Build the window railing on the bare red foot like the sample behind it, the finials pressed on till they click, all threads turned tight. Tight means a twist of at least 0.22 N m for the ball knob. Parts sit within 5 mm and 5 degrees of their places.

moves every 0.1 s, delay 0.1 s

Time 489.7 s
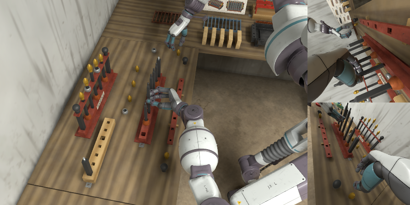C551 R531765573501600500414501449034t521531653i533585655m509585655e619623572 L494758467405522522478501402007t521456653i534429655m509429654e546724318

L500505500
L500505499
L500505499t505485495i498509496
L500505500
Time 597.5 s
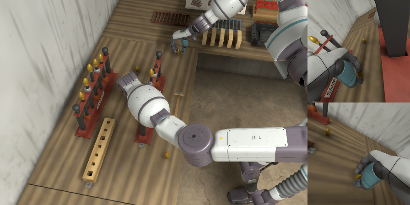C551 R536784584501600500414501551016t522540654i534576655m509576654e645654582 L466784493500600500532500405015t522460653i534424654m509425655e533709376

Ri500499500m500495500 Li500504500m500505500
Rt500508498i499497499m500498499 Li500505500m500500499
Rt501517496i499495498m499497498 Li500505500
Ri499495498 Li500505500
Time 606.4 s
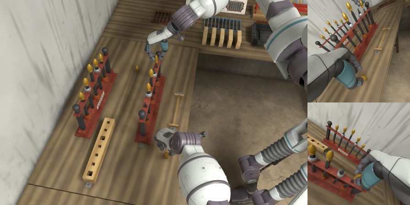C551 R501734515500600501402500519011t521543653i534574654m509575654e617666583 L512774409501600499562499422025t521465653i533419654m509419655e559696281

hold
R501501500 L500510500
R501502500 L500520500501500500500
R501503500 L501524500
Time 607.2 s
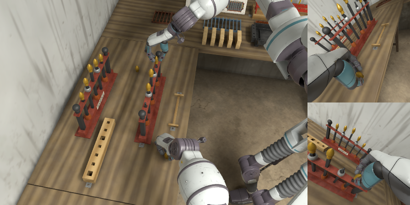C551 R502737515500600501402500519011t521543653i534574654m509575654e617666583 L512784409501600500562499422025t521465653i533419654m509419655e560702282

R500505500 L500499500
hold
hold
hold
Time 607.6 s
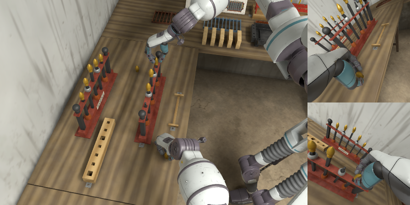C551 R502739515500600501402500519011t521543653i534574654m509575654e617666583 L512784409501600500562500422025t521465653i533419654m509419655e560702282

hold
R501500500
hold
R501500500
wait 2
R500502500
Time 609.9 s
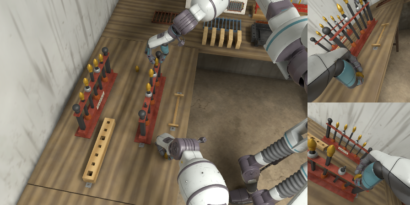C551 R502740515499600502402498519014t521542653i534576655m509577654e617666583 L512784409501600500562500422016t522461653i533424655m509425655e560702281

R500501500t500498500i500503500m500503500 Li500502500m500500499
Rt500496500i500504500m500505500 Lt500494498i500501499m500503498
Ri500504499 Lt501485496i499504498m499506497
Rm500501500 Lt501485496m499507498
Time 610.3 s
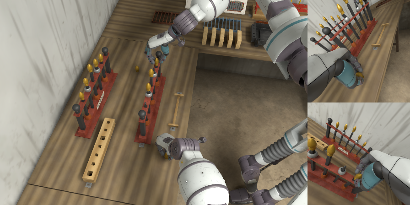C551 R502740515499600502402499519021t521539652i534579654m509581654e617666583 L512784409501600500562500422014t522460653i534426654m509426654e560702282

Rt500498500i500501500 Li499505499
Rm500498500
Rt501498501 Lm500507497
R500500500t501498501m500501500 Lt500488497i499505498
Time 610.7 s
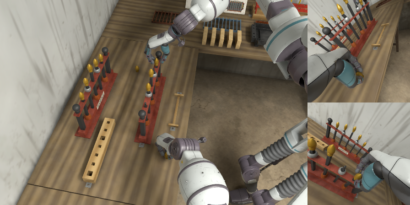C551 R502740515499600502402499519023t521537653i534580654m509580654e617666583 L512784409501600500562500422012t522459653i533427654m508426655e560702281

R500492500m500501500 L499491502t500487496e497492500
R500480500 L499477505m500507497e494484501
R497476505500497500500 L497463516t500485496i499506498m500508497e487480509
R493480512500494500500 L496457530500500501500t500484495m500509496e479481519
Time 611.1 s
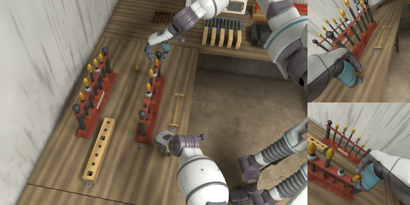C551 R501733516499600502402499518025t521535653i534580654m509581654e618664583 L512776412501600500562500422012t522458653i533427654m509426654e557697283

R484490521500490499500 L494453541i499507498e473480528
R476499528499487499500 L492452545e471478533
R470513529499485500500 L487450544e472475535
R468526527499484500500 L484450541501500501500e475473535
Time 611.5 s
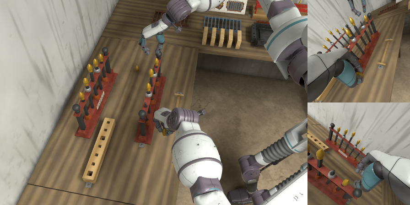C551 R493733526500600501400500500025t521535653i534580654m509581654e618664583 L508755430500600500562500422011t522458653i534427654m509426655e546688296

R470538525499484500500 L476451538e478472534
R474547525500484500500 L468454535e480473535
R479552527500484501500 L465462532e483479533
R483554529499483500500 L467472528e486485531
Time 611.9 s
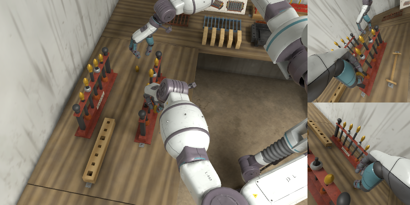C551 R481751536501600501403501476025t521535653i534580654m509581654e611671582 L496736445499600501562501422011t522458653i534427654m509426655e537677311

R486551529500484500500 L475487521e490494524
R486548526500485501500 L484500513501500501500e495501513
R488539520500488501500 L493506505
R491528514500491500500
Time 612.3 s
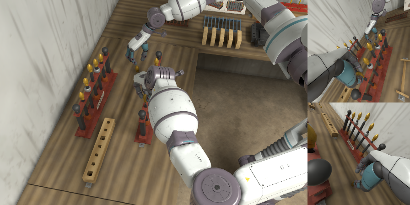C551 R475771547501600499410501456025t521535653i534580654m509581654e603680580 L488734451499600501562502422011t522458653i534427654m509426655e534676319

R495515508501494500500
R499506503 L501500499
hold
hold
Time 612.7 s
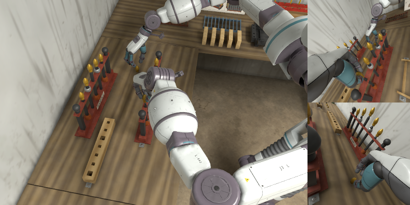C551 R474775549501600500413501451025t521535653i534580654m509581654e600683580 L488734451498600502562502422011t522458653i534427654m509426655e534676318

R500510501 L500504500
R500521501500501500500 L500507499
R500525500 L500508500
R500520500 L500506500
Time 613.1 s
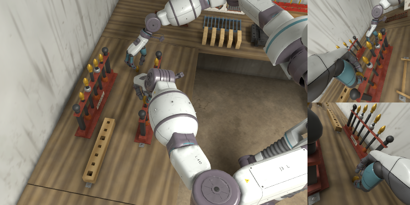C551 R474782550501600500412501452025t521535653i534580654m509581654e599685579 L488737451499600502562502422011t522458653i534427654m509426655e534677318

R500511500 L500505500
L500505500t499484495
hold
R501500500
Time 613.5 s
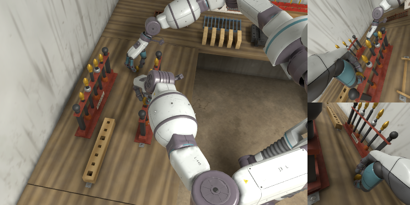C551 R474785550501600500412501452025t521535653i534580654m509581654e598687579 L488739451498600502562502422011t522458653i534427654m509426655e534679318

hold
hold
L500502500t499481493i498508497m499511495
L500504500t500472489i498512495m499515493
L500506499t501471489i498513495
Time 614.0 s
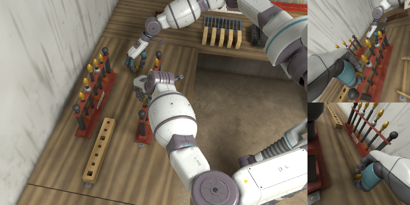C551 R474785550501600500412501452025t521535653i534580654m509581654e599686579 L488739451498600502562502422011t522458652i533427654m509426654e534679318

L500507499499500500500t501471488i498514495m499517492
L500509500
R499501500 L500511500
L500513499
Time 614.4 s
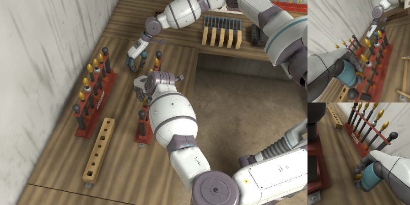C551 R475784550501600500412501452025t521535653i534580654m509581654e599686579 L488739451498600501562503422010t522457652i534428654m510426654e534679319

L500514499t503470488
L500514499
hold
L499514499
hold
Rt500502500i500499500m500499500 L499513499t502477492i497510497m498513495
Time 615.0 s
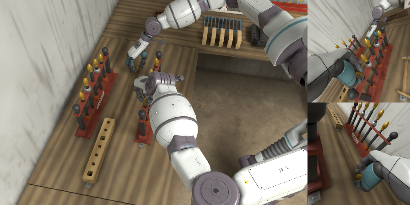C551 R475784550501600500412501452025t521535653i534580654m509581654e598686579 L488740451497600502562503422010t522457652i534428654m510426654e534680319

Rt500505500i500495500m500496500 L500507499500500499500t500492498i499503499m499504499
Rt500505500 L500502499500500500500t500501500i500499500m501500500
Rt500505500i500495500m500496500 L499501500m501499500
Rt500505500i500495500m500496500 L499501500i500499500m501499500
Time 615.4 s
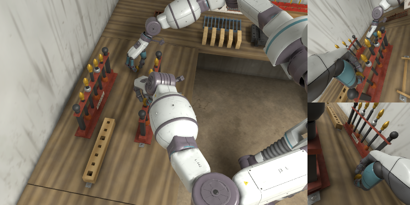C551 R474785550501600500412501452016t522540653i534576655m509577654e599686579 L488740451497600502562503422013t522460653i535427654m510425655e534680318

Rt500499500i500495500m500496501 Lt500500499m500499500
Rt500502499i499499499m501500500 Lt500502500i500497500m500497500
Rt500509497i499497498m500498498 Lt500504500i500496500m500496500
Rt501518495i499495498m500496497 Lm500496499
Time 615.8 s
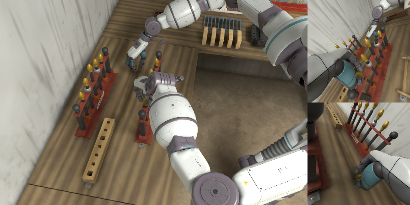C551 R474785550501600500412501452015t522540653i534574654m509576654e598686579 L488740451497600502562503422018t522461652i535424654m510422655e534680318

Rt502521494i498491498m499492497 Lt500502500
Rt502518494i498491497 Li500498500m500499500
Ri498490497m499491497 Li499498500
Lt499501501m499500501
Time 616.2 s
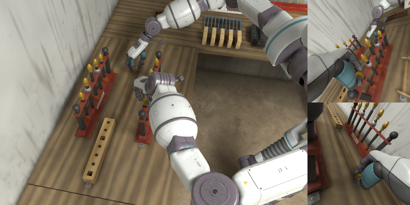C551 R474785550501600500412501452012t522543653i534574655m508575654e598686579 L488740451497600502562503422023t522463652i535421654m510419654e534680318

Rm500492496
Lt499502501i500498501m499499500
R500492499 L500492500t500505500i500495500m500495499e499492501
R501479497 L500480500t500508500i500492500m500492500e500485498
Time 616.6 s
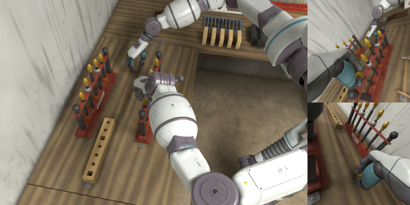C551 R474784549501600500412501452011t522543653i534574655m508575654e599686579 L488739451498600502562503422027t521466653i534418655m509418654e534679318

R504466488 L503472494t500509500i500491500m500491500e502482494
R508458475 L508472485e505483487
R511456465 L515473473e511484473
R513454459 L522473462499500499500
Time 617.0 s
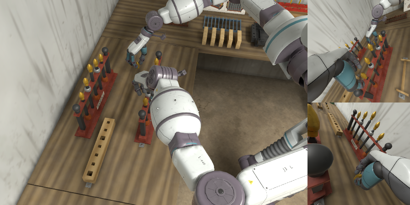C551 R476770543501600500412501452011t522543653i534574655m509575654e602681580 L490729447497600502562503422044t521474653i534410655m509409654e535673315

R513453458 L527472455499500498500
R513452459 L530474452e526485454
R512453459499500500500 L529475454499500498500e528484455
R512454459 L528477456e528485461
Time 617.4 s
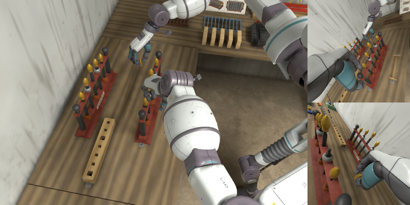C551 R482748523500600500412500452011t522543653i534574655m509575654e607674582 L503716426498600501562502422045t521474653i534409655m509409654e547666293

R516456459499499500500 L523481464
R522459460 L517486473499500498500
R526465464 L510492484
R527474470499500500500 L504496493
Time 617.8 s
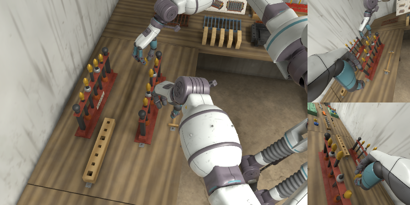C551 R491730506499600500413500452011t522543653i534574655m509575654e609671582 L511710414500600500562500422045t521475653i534409655m509409654e556663282

R522488479
R514501488
R507507493
hold
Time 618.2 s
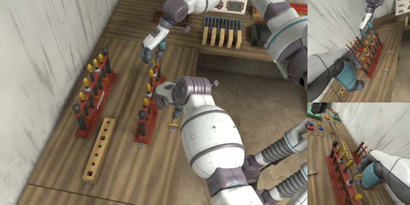C551 R498728500499600500412499452011t522543653i534574655m509575654e612669582 L511709414500600500562500422045t521475653i534409655m509409654e556662282

hold
hold
R500500500
R500503500
R500507500
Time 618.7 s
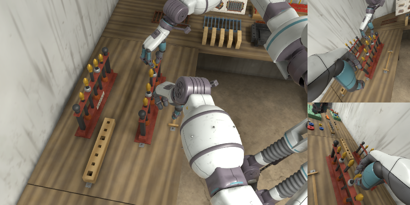C551 R498729500499600499413499452011t522543653i534574655m509575654e612669582 L511709413500600500562500422045t521475653i534409655m509409654e556662282

R500508500
R500506500
R500505500501500499500
R500505500
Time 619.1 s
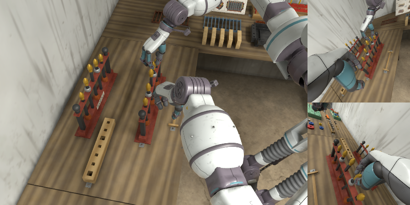C551 R498731500500600499413499452011t522543653i534574655m509575654e611670582 L511709414500600500562500422045t521475653i534409655m509409654e556662282

R500504500500500500500
hold
Rt501516495i498490496
hold
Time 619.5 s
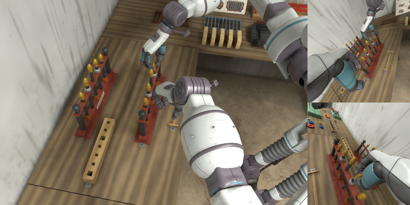C551 R498733500500600500413500452011t522543653i534574655m509575654e611670582 L511709414500600500562500422045t521475653i534409655m509409654e556662282

Rt501520494i498488496m500490496
R500502500t503528489i497484494m499486493
R500504500t503529488
R500505500t503530488i497484494m499485493
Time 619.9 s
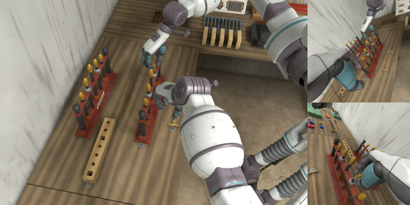C551 R498733500500600500413500452010t522543653i534573654m508575654e611670582 L511709414500600500562500422045t521475653i534409655m509409654e556662282

R500507500
R500509500
R500511500 L499501501
R500513501
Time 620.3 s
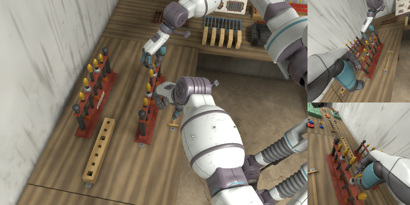C551 R498734499499600500413499452009t522544652i535572654m508575654e611670582 L511709413500600500562500422045t521475653i534409655m509409654e556662282

R500514501t503530488m500486494
hold
R499514501
hold
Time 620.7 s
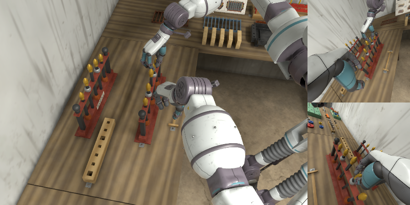C551 R498734499499600500412499452009t522544652i535572654m508575654e611670582 L512709413500600500562500422045t521475653i534409655m509409654e556662282

hold
R500507501500500499500t502523492i497489496m500489496
R500501501500500500500t501508498i499496499m500496499
R499500501t500499500i500501500m500500499
Rm500501500
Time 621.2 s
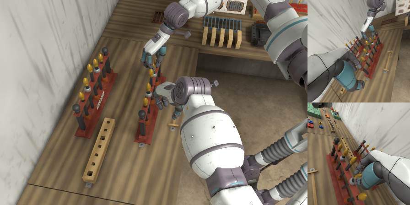C551 R498734500498600500413498452011t522543653i535573655m508576654e612669582 L511710414500600500562500422045t521475653i534409655m509409654e556663282

Ri500501500m500501500
R500499500t500500499m500501500
R500489500t500498500i500503500m500503500
R500478501t500493500i500509500m500508500
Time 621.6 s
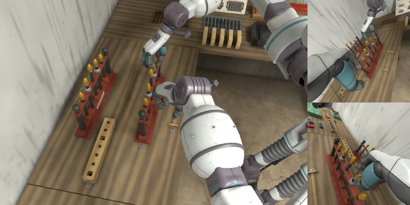C551 R498732500499600500413499452015t522541652i535575655m508578654e612669582 L511709414500600500562500422045t521475653i534409655m509409654e556662282

R505472507t499488500i499512499m501511500e510497502
R512474514t499487501i499512500m501512501e519491502
R523475526t500490500i499509500m501509500e538478503
R533479536500500499500m501504500e551468501
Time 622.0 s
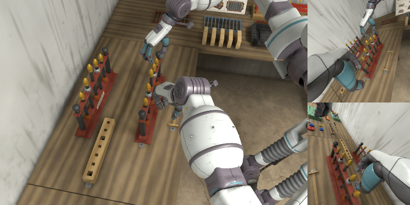C551 R501722504498600500413498452039t521529653i534587654m509589654e616667583 L511709414500600500562500422045t521475653i534409655m509409654e556662282

R539485541t500497500
R540487542500500499500m500499500
R540488543
R540488543500500498500e557481489
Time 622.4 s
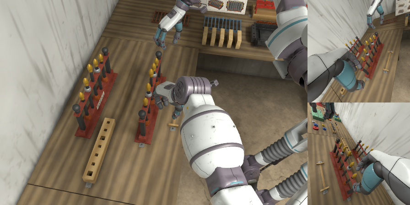C551 R520715523499600500412499452046t521525653i534591654m509591654e646650581 L511709414500600500562500422045t521475653i534409655m509409654e556662282

R538489541e551489488
R535490537
R527492529
R519494520
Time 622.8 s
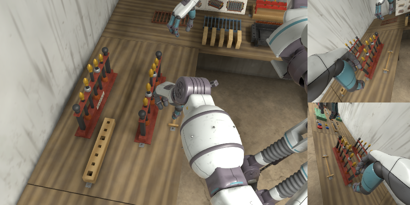C551 R534710538500600500412500452046t521525653i534591654m509591654e666647576 L511709414500600500562500422045t521475653i534409655m509409654e556662282

R509498511
hold
hold
hold
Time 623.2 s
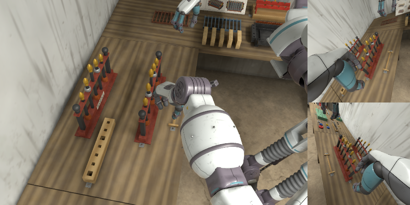C551 R537710541500600500413500452046t521525653i534591654m509591654e669646575 L511709414500600500562500422045t521475653i534409655m509409654e556662282

hold
hold
hold
R500500500
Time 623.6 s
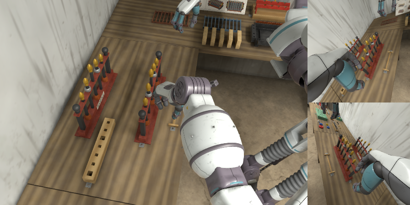C551 R537710541501600500412501452046t521525653i534591654m509591654e669646575 L511709414500600500562500422045t521475653i534409655m509409654e556662282

hold
hold
hold
hold
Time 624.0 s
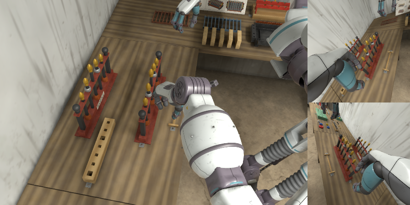C551 R537710541501600500412501452046t521525653i534591654m509591654e669646575 L511709414500600500562500422045t521475653i534409655m509409654e556662282

hold
hold
hold
hold
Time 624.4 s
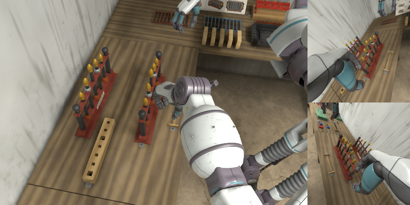C551 R537710541501600500412501452046t521525653i534591654m509591654e669646575 L511709414500600500562500422045t521475653i534409655m509409654e556662282

done
